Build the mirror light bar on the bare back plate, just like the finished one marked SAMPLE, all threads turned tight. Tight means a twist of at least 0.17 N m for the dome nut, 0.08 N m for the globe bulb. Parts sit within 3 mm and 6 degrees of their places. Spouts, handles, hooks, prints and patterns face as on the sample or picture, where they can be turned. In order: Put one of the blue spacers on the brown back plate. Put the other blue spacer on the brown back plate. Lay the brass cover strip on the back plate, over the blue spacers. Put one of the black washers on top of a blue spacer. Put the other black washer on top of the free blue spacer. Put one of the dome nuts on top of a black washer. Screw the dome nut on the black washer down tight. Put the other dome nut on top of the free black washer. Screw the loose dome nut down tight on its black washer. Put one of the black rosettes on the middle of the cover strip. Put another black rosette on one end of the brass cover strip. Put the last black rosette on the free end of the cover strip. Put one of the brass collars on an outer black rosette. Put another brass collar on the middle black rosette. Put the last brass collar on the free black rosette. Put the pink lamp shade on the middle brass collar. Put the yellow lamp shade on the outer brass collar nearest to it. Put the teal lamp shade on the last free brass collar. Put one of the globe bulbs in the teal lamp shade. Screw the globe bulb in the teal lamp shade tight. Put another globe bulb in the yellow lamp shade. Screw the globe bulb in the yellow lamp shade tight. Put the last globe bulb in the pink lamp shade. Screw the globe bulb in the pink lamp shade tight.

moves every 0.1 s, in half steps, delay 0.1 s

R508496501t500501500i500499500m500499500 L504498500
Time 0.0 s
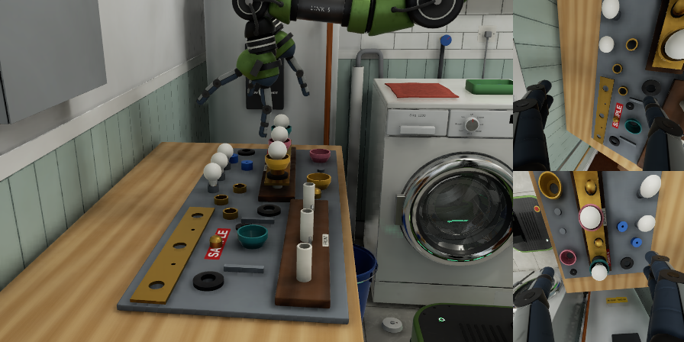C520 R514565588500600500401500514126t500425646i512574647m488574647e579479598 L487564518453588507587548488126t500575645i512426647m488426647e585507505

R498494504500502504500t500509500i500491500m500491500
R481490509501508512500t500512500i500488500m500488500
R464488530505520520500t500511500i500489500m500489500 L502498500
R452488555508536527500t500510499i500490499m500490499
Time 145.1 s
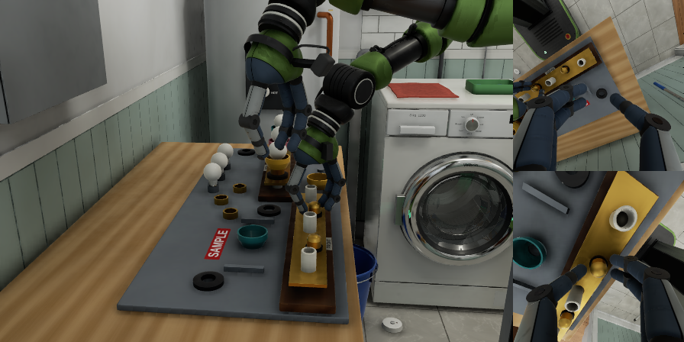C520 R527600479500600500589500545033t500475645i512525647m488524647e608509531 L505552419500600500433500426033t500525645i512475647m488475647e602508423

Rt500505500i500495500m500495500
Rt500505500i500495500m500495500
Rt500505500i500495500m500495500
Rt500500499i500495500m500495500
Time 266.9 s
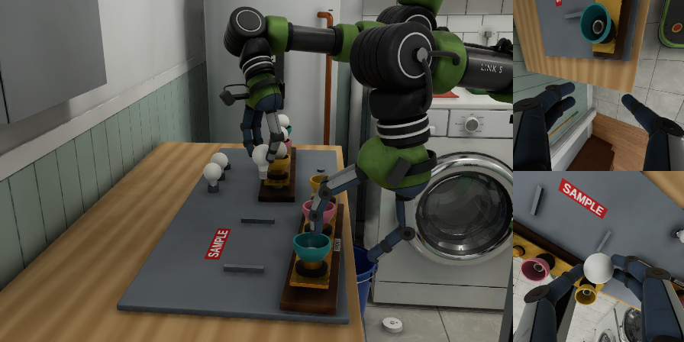C520 R503577488500600500449499586036t500473645i512526647m488526646e578523526 L529578398453588506587547488067t500543645i512458647m488459647e616526433

R534490380500456500500 L512492467500422506500
R534490380500456500500 L512492467500420502500
R534490380498458498500 L512492467500420500500
R534490378498458498500 L512492467500420500500
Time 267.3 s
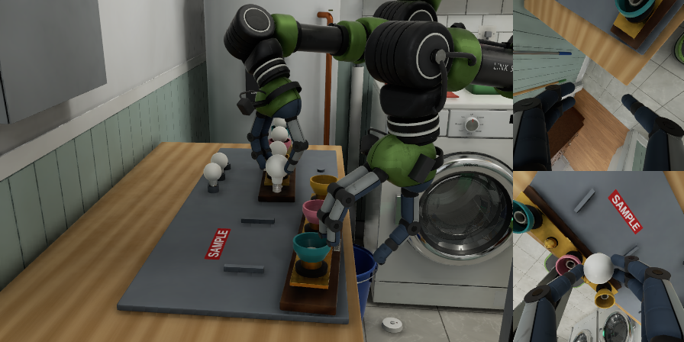C520 R509575466499600501427499569036t500473645i512526647m488526646e575520517 L531577391453587482581550531067t500543645i512458647m488459647e619525436

R534490378498458500500 L510492467500420500500
R536490380500456500500 L510492469500420500500
R536494382500456500500 L510492469500420500500
R533500392498460500500 L510490467500420500500
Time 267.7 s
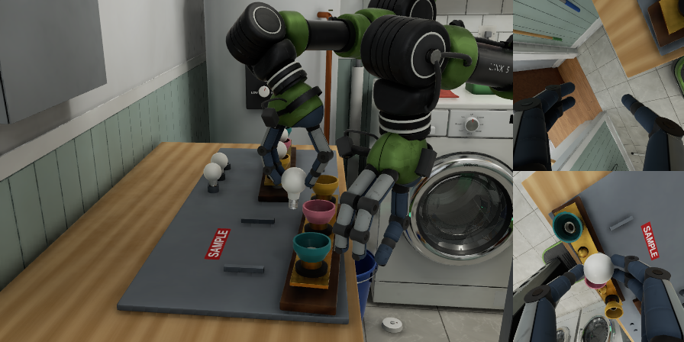C520 R515574443500600501412499547036t500473645i512526647m488526646e570514504 L532576385468587462556550566067t500543645i512458647m488459647e617526435

R528508408498466500500 L510490465500420500500
R520516435498476500500 L510490467504420498500
R513520463498486500500 L510490467508420499500
R507516484 L508492466512422499500
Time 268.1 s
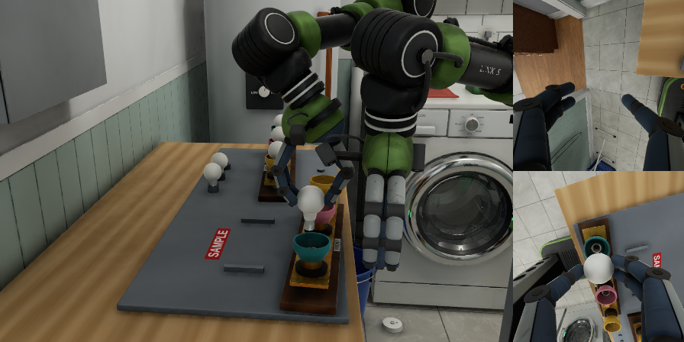C520 R520576427500600501404500528036t500473645i512526647m488526646e565506491 L534574378491587452517548586067t500543645i512458647m488459647e612527433

L508490464512422501500
L510490465518424503500
L512490465524424508500
L512490465531428514500
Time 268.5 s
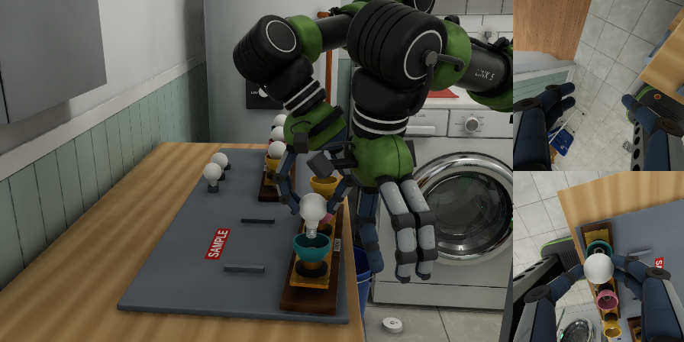C520 R520578426500600500404500527036t500473645i512526647m488526646e565504489 L536573371512592462473540588067t500543645i512458647m488459647e604528429

L512492465533432518500
L510494469534442524500
L510498477532454526500
L509498485526472524500
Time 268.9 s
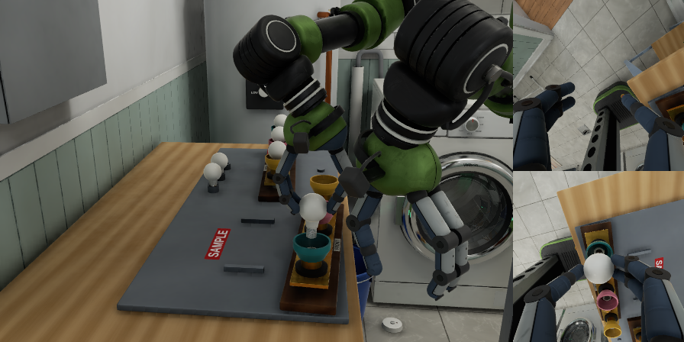C520 R520578426500600500404500527036t500473645i512526647m488526646e565504489 L538572366511599488436516575067t500543645i512458647m488459647e598529426

L509500493521486519500
L504500498511494513500
hold
hold
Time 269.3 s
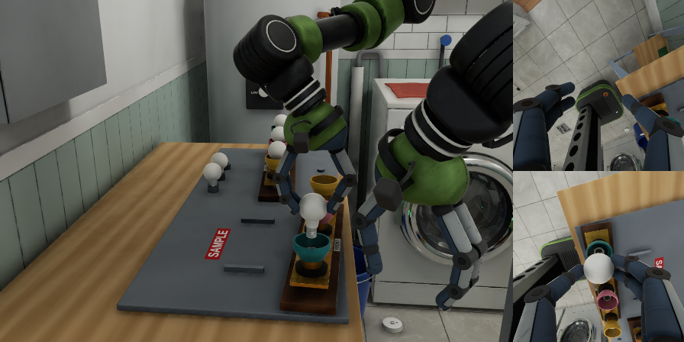C520 R520578426500600500404500527036t500473645i512526647m488526646e565504489 L538573364500600500428500569067t500543645i512458647m488459647e597529425

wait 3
L504498504
R504500504
hold
hold
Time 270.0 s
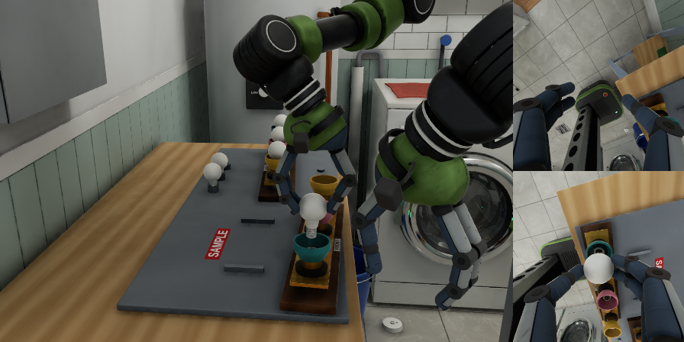C520 R520578426500600500404500527036t500473645i512526647m488526646e565504489 L538573365500600500428500569067t500543645i512458647m488459647e597529425

hold
R502502504500500498500
R502506506500498496500
R502516506
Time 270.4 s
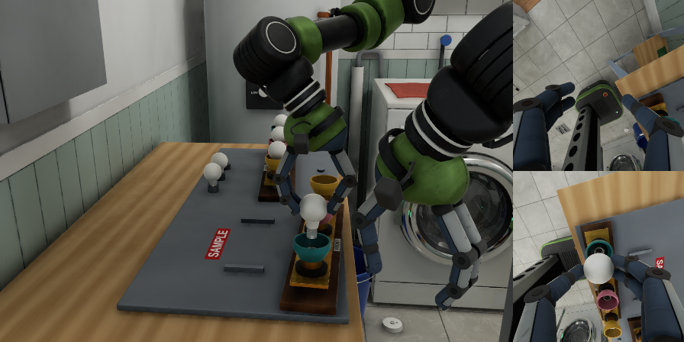C520 R520578427501600500404501527036t500473645i512526647m488526646e565504490 L538573365500600500428500569067t500543645i512458647m488459647e597529425

R502524504498500498500
R502530502
R504528502
R504524502
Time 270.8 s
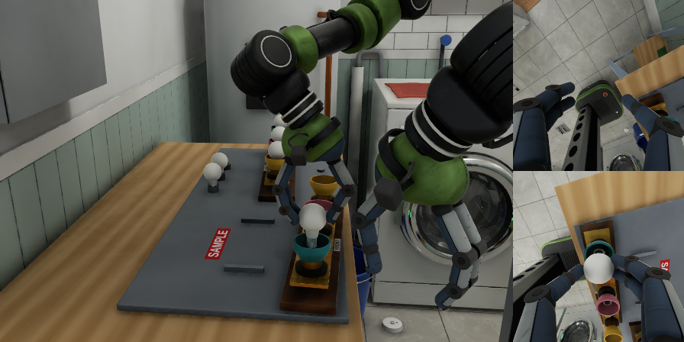C520 R520583427502600499404502527036t500473645i512526647m488526646e563502489 L538573365500600500428500569067t500543645i512458647m488459647e597529425

R502520502
R502512502
hold
hold
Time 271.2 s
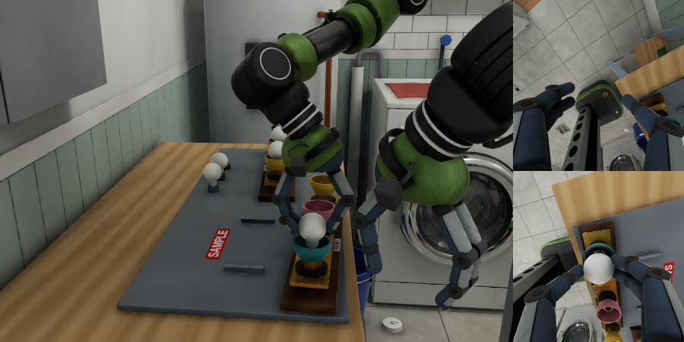C520 R520586427502600499404502527036t500473645i512526647m488526646e561500487 L538573365500600500428500569067t500543645i512458647m488459647e597529425

hold
R502502502500524500500
R502502502500552500500
R502502502500580500500
R502502502500598502500
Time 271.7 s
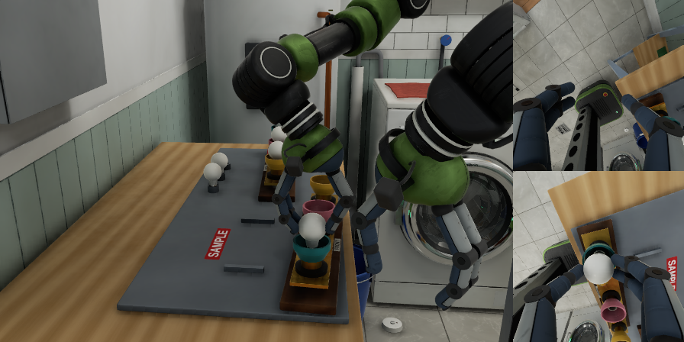C520 R520586427502600499408503539036t500473645i512526647m488526646e563503490 L538573365500600500428500569067t500543645i512458647m488459647e597529425

R502502502500608502500
R502502502500612500500
R502502502500612500500
R502502502498612502500
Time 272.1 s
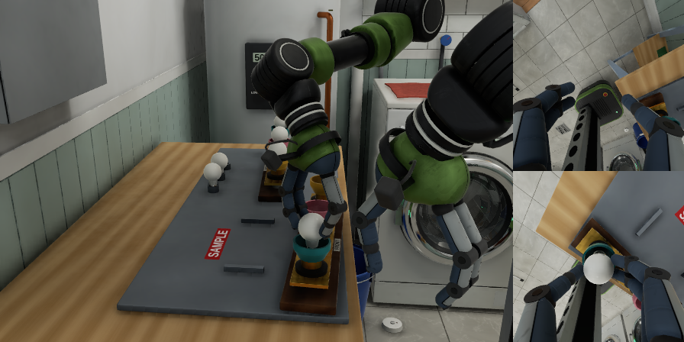C520 R520586427501600499449502586036t500473645i512526647m488526646e573514499 L538573365500600500428500569067t500543645i512458647m488459647e597529425

R502502502498612502500
R502502502498610502500
R500502502500602502500
R500502502500588502500
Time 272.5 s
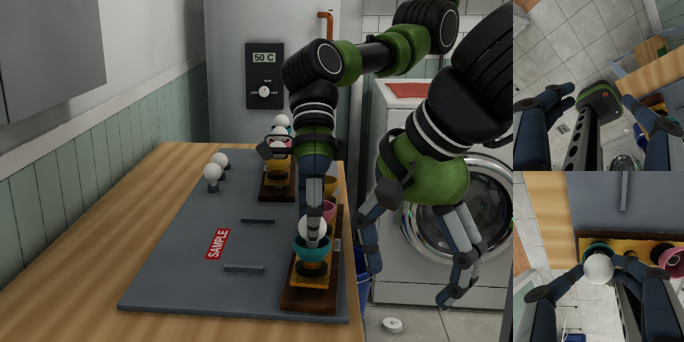C520 R520586427500600498516502599036t500473645i512526647m488526646e583520506 L538573365500600500428500569067t500543645i512458647m488459647e597529425

R500500500498558502500
hold
Ri500492498
hold
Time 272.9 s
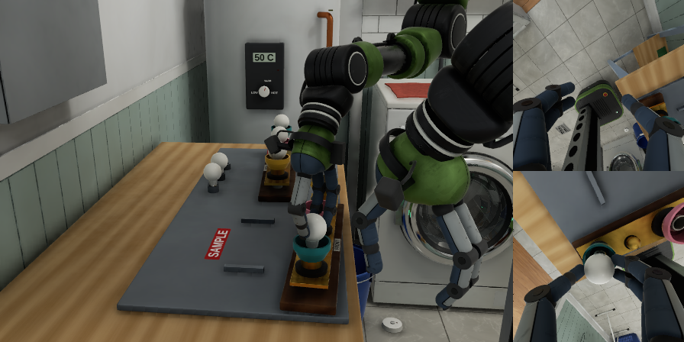C520 R520586427499600498553503585036t500473645i512526647m488527647e587522507 L538573365500600500428500569067t500543645i512458647m488459647e597529425

hold
Rt500503500i500496499m500496500
R502502502t500499500i500500501m500499500
Rt500498500i500501500m500501500
R502502502502494500500t500497500i500503500m500503500
R502500502502472500500t500496500i500504500m500504500
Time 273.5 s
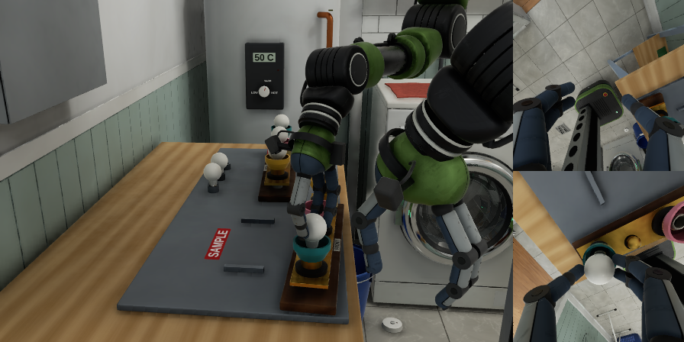C520 R520587427499600498553503585039t500471645i512528647m488528647e587522507 L538573365500600500428500569067t500543645i512458647m488459647e597529425

R502498502504444498500t500495500i500506500m500505500
R504498502504414498500
R502496500504392498500i500502499
R502496500504380500500
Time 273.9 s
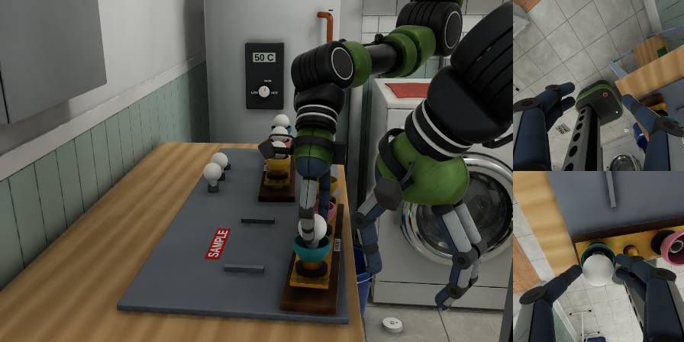C520 R520587427500600501518499598049t500467645i512533647m488533647e584521506 L538573365500600500428500569067t500543645i512458647m488459647e597529425

R502496498504376500500
R504496500504376500500
R502496500504376502500
R502496502504376504500
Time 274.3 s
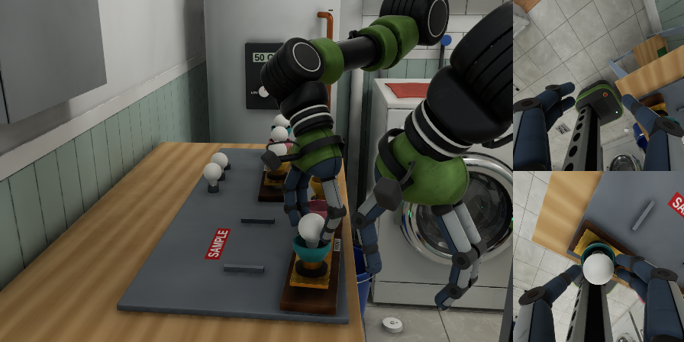C520 R520587427498600503444496583050t500466645i512533646m488533647e575515499 L538573365500600500428500569067t500543645i512458647m488459647e597529425

R504496502504376504500
R504496502504376504500
R504498504502376504500
R504498504502376506500
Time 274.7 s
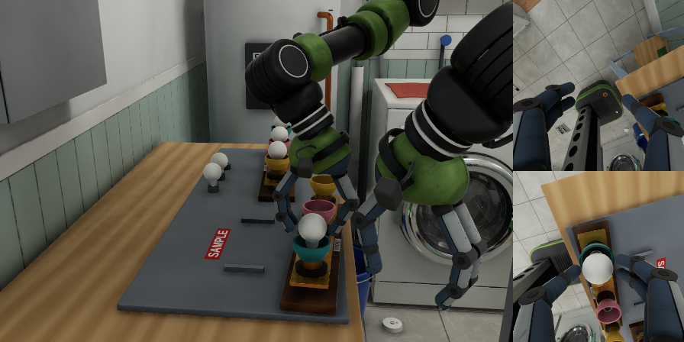C520 R520587427492600501402492520050t500466645i512533646m488533647e566505489 L538573365500600500428500569067t500543645i512458647m488459647e597529425

R504496504500376506500
R504496502500376504500
R504496504500376500500
R502498504502376500500
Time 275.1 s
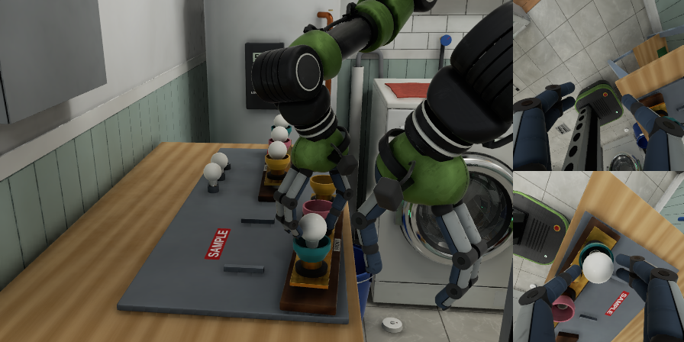C520 R520587427491599494417489445050t500466645i512533646m488533647e565499482 L538573365500600500428500569067t500543645i512458647m488459647e597529425

R502498504502376500500
R500498502500376500500
R500498502500376500500
R502498504502376500500
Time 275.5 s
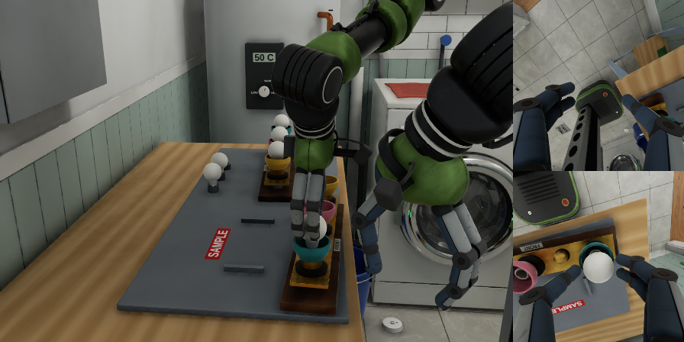C520 R520587427498599489479489403050t500466645i512533646m488533647e567499479 L538573365500600500428500569067t500543645i512458647m488459647e597529425

R502498502502376502500
R502498502500376502500
R500498502500376500500
R500498502500376500500
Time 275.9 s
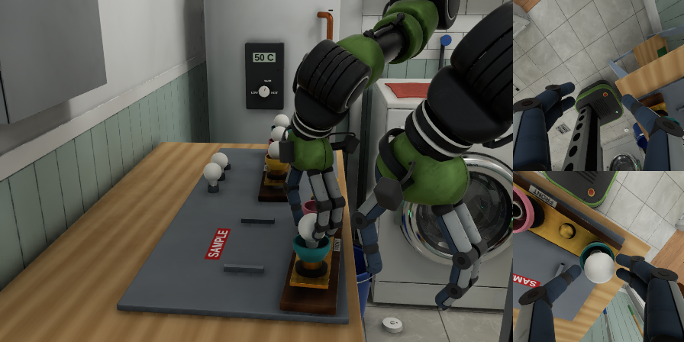C520 R519586427506599491554489416050t500466645i512533646m488533647e575507484 L538573365500600500428500569067t500543645i512458647m488459647e597529425

R500498500500376502500
R502500500500376502500
R502498500500376502500
R502498500500376500500
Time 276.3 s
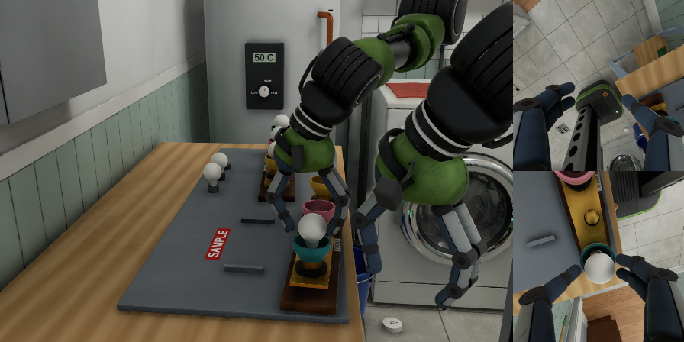C520 R519586427511599498597489479050t500466645i512533646m488533647e581514492 L538573365500600500428500569067t500543645i512458647m488459647e597529425

R502498500500378502500
R502498500498388502500
R500498500498404502500
R500498500498438502500
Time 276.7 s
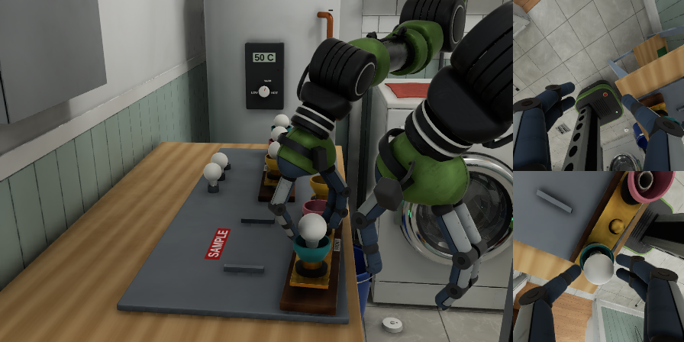C520 R520586427509599506586489549050t500466645i512533646m488533647e584518499 L538573365500600500428500569067t500543645i512458647m488459647e597529425

R502500502500470500500
hold
R502498502500498500500
hold
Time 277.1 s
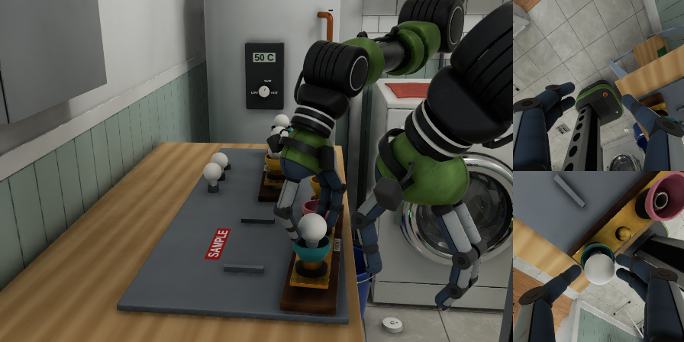C520 R519586427508599507574490566050t500466645i512533646m488533647e583518500 L538573365500600500428500569067t500543645i512458647m488459647e597529425

hold
Rt500504500i500496500m500495500
Ri500495500
Rt500504500m500495500
Rt500504500i500495500m500494500
Rt500504500i500495500m500494500
Rt500504500i500495500m500499499
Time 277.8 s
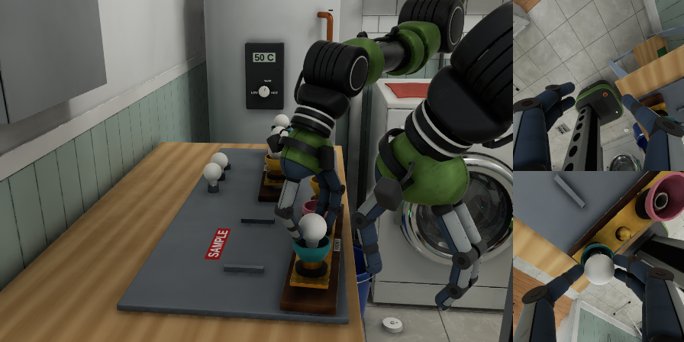C520 R519586427508599507575490566039t500471645i512527646m488528647e583519500 L538573365500600500428500569067t500543645i512458647m488459647e597529425

Rt500501500i500499500m500498499
Rt500503499i500498499m500496499
Rt500507498i500495498m500493498
Rt500508498i500494498m500492498
R502498502500504500500
R502498502500528500500t500508498i500494499
R502498504500558500500
R504500504500588500500
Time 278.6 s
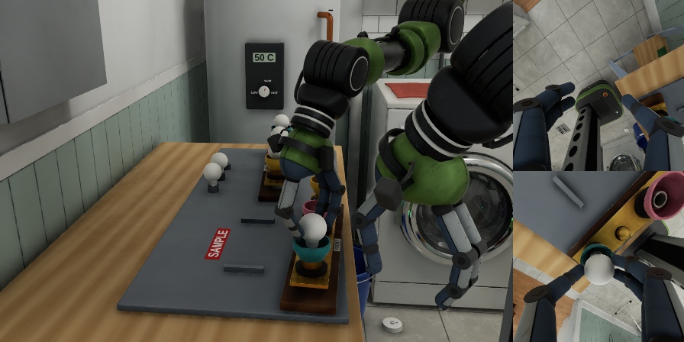C520 R519586427508599507578489562036t500473645i512525646m488526646e583518500 L538573365500600500428500569067t500543645i512458647m488459647e597529425

R504500504500608500500
R504500504500620502500
R502500504500624502500
R502500504500624502500
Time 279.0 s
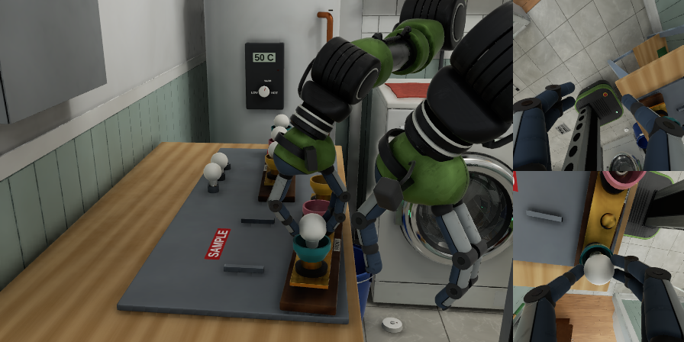C520 R520587427511599500599489505036t500473645i512525646m488526646e583517496 L538573365500600500428500569067t500543645i512458647m488459647e597529425

R502498504502624500500
R502498504502624500500
R502498502502626500500
R502500502500624502500
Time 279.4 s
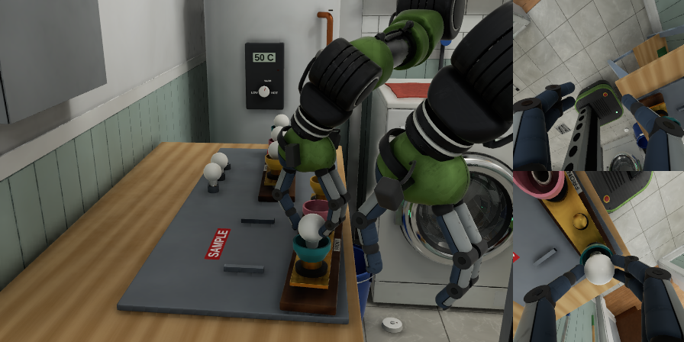C520 R520587427508599493574489434036t500473645i512525646m488526646e578511488 L538573365500600500428500569067t500543645i512458647m488459647e597529425

R504498502500624500500
R504498504500624500500
R502500502500624500500
R502500502500624500500
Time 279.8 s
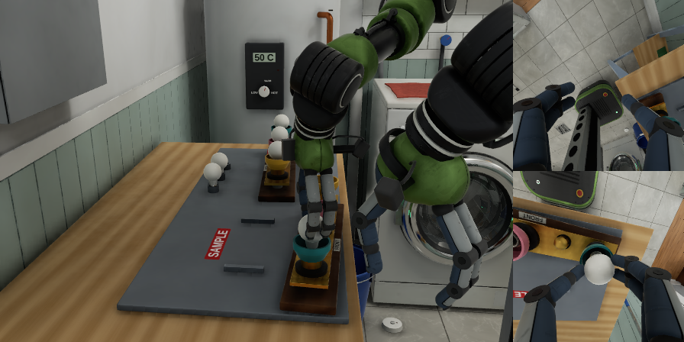C520 R520587427500599489507489401036t500473645i512525646m488526646e571503481 L538573365500600500428500569067t500543645i512458647m488459647e597529425

R502498502500626498500
R502498502500626498500
R502500502500626498500
R502500502498626500500
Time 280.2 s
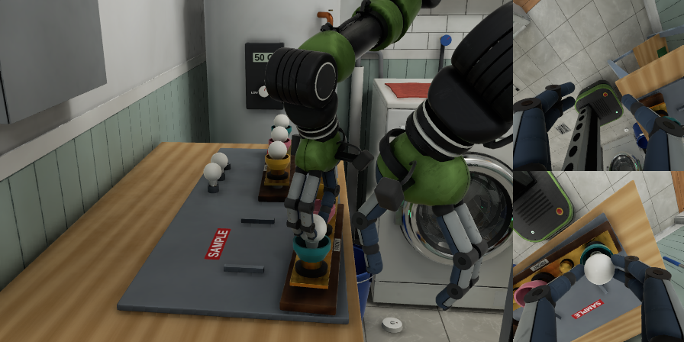C520 R520587427493599492435489425036t500473645i512525646m488526646e565497479 L538573365500600500428500569067t500543645i512458647m488459647e597529425

R502500502498626500500
R502500502498626500500
R502500502498626500500
R500500502498626500500
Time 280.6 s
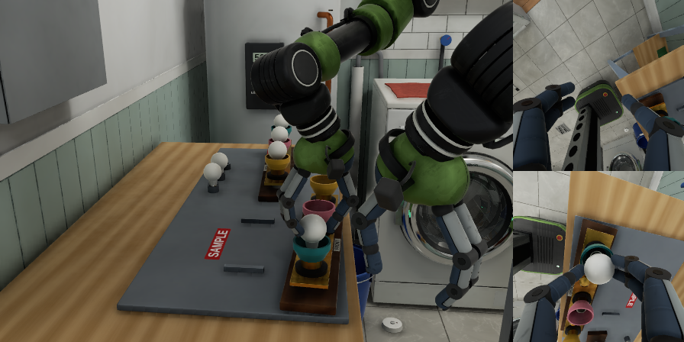C520 R520587427489599500401489492036t500473645i512525646m488526646e566502485 L538573365500600500428500569067t500543645i512458647m488459647e597529425

R500500502496626500500
R500500502496626500500
R500500502496626500500
R500500502498626500500
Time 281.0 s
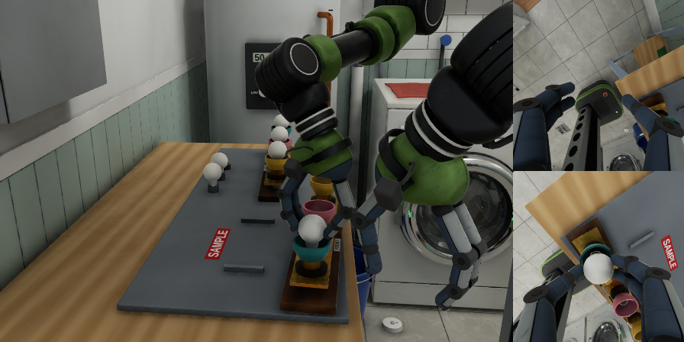C520 R520587427492599508424489564036t500472645i512525646m488525646e571510493 L538573365500600500428500569067t500543645i512458647m488459647e597529425

R500500502498624502500m500495500
R500500502498624502500
R500500502498624504500
R500500502498614504500
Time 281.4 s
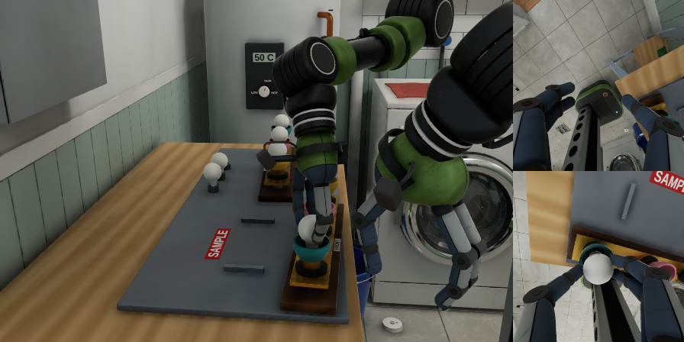C520 R520587427500599512491488599036t500472645i512524646m488525647e578516499 L538573365500600500428500569067t500543645i512458647m488459647e597529425

R500500502496598504500
R500500502496564502500
hold
R502500500500510502500
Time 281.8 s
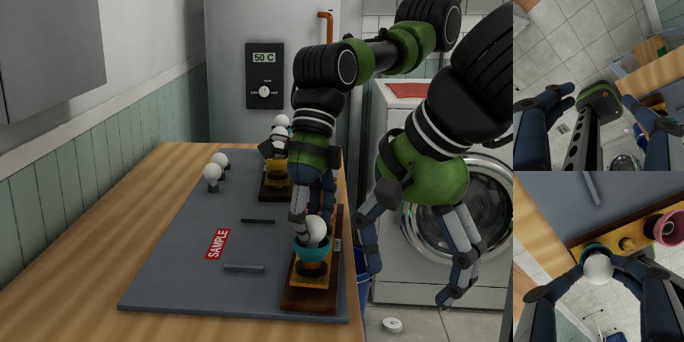C520 R520587427506599509550489586036t500472645i512524646m488525647e582518501 L538573365500600500428500569067t500543645i512458647m488459647e597529425

R502500500500502502500
hold
Rt500507498i500497499m500496499
Rt500502500i500499500m500498500
Rt500499500i500501500m500501500
Rt500497500i500502500m500502500
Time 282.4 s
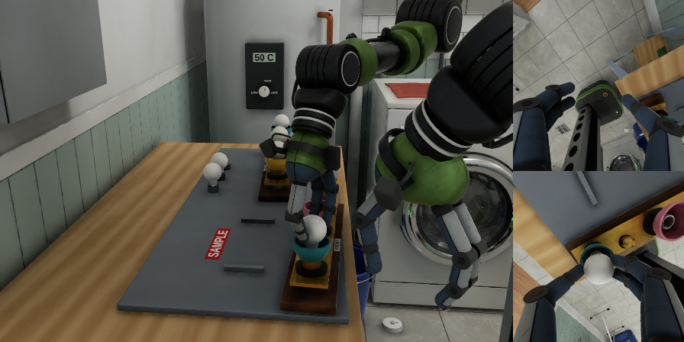C520 R520587427506599509554489584037t500471645i512526646m488526647e582518501 L538573365500600500428500569067t500543645i512458647m488459647e597529425

R502500502500494502500t500496500i500503500m500503500
R502500502500472500500t500496500i500504500m500504500
R504498502500444500500t500496500i500506500m500506500
R504498502500412500500t500498500
R504498500498392500500
